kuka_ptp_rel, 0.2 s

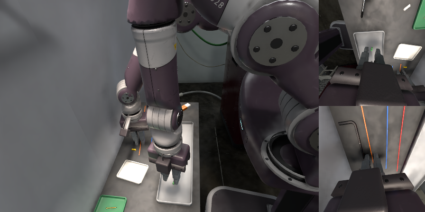R joints -28 63 2 81 0 35 101, 488 33 15, 0 -1 -100, -96 -29 0, 13. L joints -1 38 -1 142 85 -1 0, 322 185 67, 0 1 -100, 99 -12 0, 21. Torso joints 709. Base. Camera 218 464 534, 30 -75 -59, -95 -29 -11

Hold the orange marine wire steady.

R: PTP_REL {A1 -0.01, A2 -0.60, A3 -0.11, A4 0.39, A5 0.00, A6 0.30, A7 0.01}
L: PTP_REL {A1 -0.43, A2 -3.84, A3 -0.75, A4 1.89, A5 43.61, A6 -2.11, A7 -43.13}
SET_torso({t1 -4.3})
